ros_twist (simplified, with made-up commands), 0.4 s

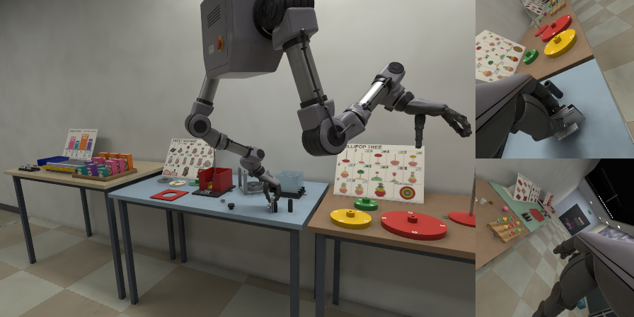R 480 -354 393, 5 -39 -92, 70 -64 30, 96, tips 15 -12 123, 26 105 124, 5 106 125, -16 106 122, -40 102 103. L 247 246 57, 0 1 -100, -88 47 0, 6, tips 15 -37 124, 21 -58 125, 5 -58 125, -11 -40 63, -27 -38 57. Base. Camera -394 -885 524, 38 91 -20, 92 -39 -4

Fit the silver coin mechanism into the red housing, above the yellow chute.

right_twist: {linear: {x: 0.000, y: 0.000, z: 0.000}, angular: {x: 0.00, y: 0.00, z: 0.00}}
right_gripper: {position: 0.096}
right_thumb: {thumb_x: 0.000, thumb_y: 0.000, thumb_z: 0.000}
right_index: {index_x: 0.000, index_y: 0.000, index_z: 0.000}
right_middle: {middle_x: 0.000, middle_y: 0.000, middle_z: 0.000}
right_ring: {ring_x: 0.000, ring_y: 0.000, ring_z: 0.000}
right_little: {little_x: 0.000, little_y: 0.000, little_z: 0.000}
left_twist: {linear: {x: -0.017, y: 0.053, z: 0.104}, angular: {x: 0.00, y: 0.00, z: 0.39}}
left_gripper: {position: 0.000}
left_thumb: {thumb_x: 0.000, thumb_y: 0.000, thumb_z: 0.000}
left_index: {index_x: 0.000, index_y: 0.000, index_z: 0.000}
left_middle: {middle_x: 0.000, middle_y: 0.003, middle_z: 0.000}
left_ring: {ring_x: 0.000, ring_y: 0.000, ring_z: -0.010}
left_little: {little_x: 0.000, little_y: 0.000, little_z: -0.004}
cmd_vel: {linear: {x: 0.000, y: 0.000}, angular: {z: 0.000}}
